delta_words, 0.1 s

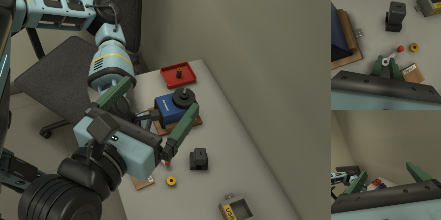R 3 388 301, 52 7 85, 85 -12 -51, 110. L 8 862 471, 57 81 -13, -20 -1 -98, 20. Base. Camera 884, 3 81 59, 100 -4 0

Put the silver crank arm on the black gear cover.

R right 0 L right 6 up 32 away 9 cw 1 close 13 B500500500
